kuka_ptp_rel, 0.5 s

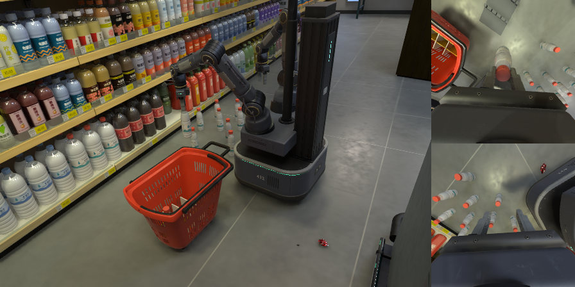R joints -55 13 -81 121 -8 48 100, 321 -339 482, 0 -1 -100, -87 50 0, 58. L joints 21 22 20 94 -30 67 47, 461 305 517, 0 0 -100, 61 -79 0, 30. Torso joints 32. Base. Camera -654 1373 1198, 55 -65 -52, -79 -61 -8

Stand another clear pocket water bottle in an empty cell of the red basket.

R: PTP_REL {A1 0.11, A2 0.05, A3 0.09, A4 -0.03, A5 0.06, A6 0.01, A7 -0.04}
L: PTP_REL {A1 7.78, A2 -13.68, A3 -5.71, A4 0.96, A5 7.46, A6 5.79, A7 1.39}
L: GRIP(24.1)
